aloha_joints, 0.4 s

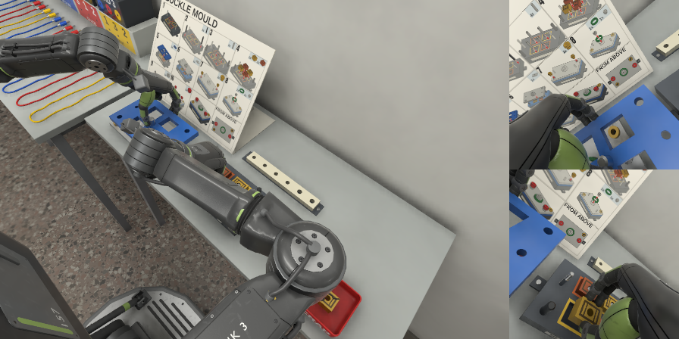R joints 86 8 -90 107 -131 97 -83, 437 62 84, 0 -1 -100, 100 -1 0, 27, tips 15 25 124, 24 67 125, 6 67 125, -10 42 56, -22 42 51. L joints 78 62 -70 115 67 -83 50, 474 264 116, -15 0 -99, -99 1 15, 65, tips 15 -7 124, 24 -87 125, 7 -87 126, -10 -43 56, -22 -42 51. Torso joints 321. Base. Camera 219 -259 649, 45 36 -82, 67 -74 4
[1.366, 1.086, -1.226, 2.003, 1.170, -1.441, 0.877, 0.67, 0.015, -0.007, 0.124, 0.024, -0.087, 0.125, 0.007, -0.087, 0.126, -0.010, -0.043, 0.056, -0.022, -0.042, 0.051, 1.497, 0.143, -1.563, 1.873, -2.285, 1.694, -1.454, 0.28, 0.015, 0.025, 0.124, 0.024, 0.067, 0.125, 0.006, 0.067, 0.125, -0.010, 0.042, 0.056, -0.022, 0.042, 0.051, 0.321, 0.000, 0.000, 0.000]

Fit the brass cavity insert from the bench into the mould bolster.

[1.372, 1.083, -1.223, 1.998, 1.180, -1.450, 0.874, 0.52, 0.017, -0.037, 0.121, 0.022, -0.069, 0.123, 0.007, -0.071, 0.123, -0.010, -0.043, 0.056, -0.021, -0.041, 0.051, 1.467, 0.141, -1.601, 1.865, -2.325, 1.667, -1.437, 0.13, 0.017, 0.046, 0.117, 0.022, 0.057, 0.122, 0.006, 0.056, 0.121, -0.011, 0.042, 0.056, -0.021, 0.042, 0.051, 0.321, 0.000, 0.000, 0.000]
